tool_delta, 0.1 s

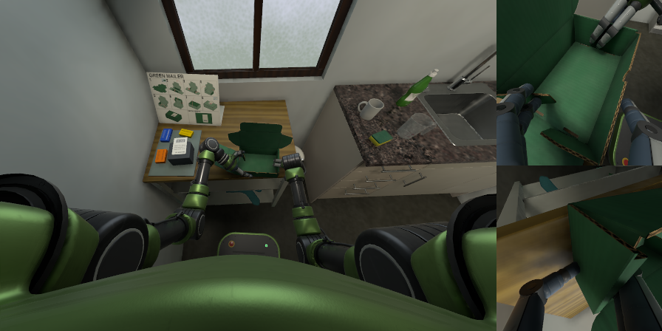R 173 837 450, -37 80 47, -91 -42 1, 3, tips 0 -6 141, 12 13 144, -12 14 147. L -14 802 429, 65 71 28, 33 8 -94, 124, tips 0 72 146, 12 -74 145, -12 -65 148. Base. Camera 864, 0 88 47, 100 0 0

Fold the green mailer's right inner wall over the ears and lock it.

R500500500500500501497t500519490i500485492m500468482 L500500500500500500499t500499500i500505502m500494499 B500500500
